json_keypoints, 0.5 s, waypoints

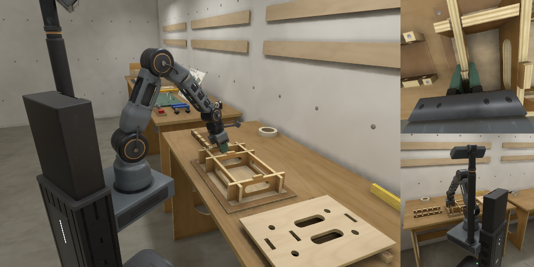R 471 -149 69, 30 -18 -94, -52 -86 0, 12. Base. Camera -435 -729 563, 73 58 -36, 62 -78 0
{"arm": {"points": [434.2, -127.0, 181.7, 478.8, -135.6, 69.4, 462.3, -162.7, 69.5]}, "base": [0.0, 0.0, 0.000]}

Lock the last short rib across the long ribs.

{"arm": {"points": [434.3, -127.1, 181.6, 486.0, -123.6, 69.4, 455.1, -174.7, 69.4]}, "base": [0.3, 0.0, 0.000]}
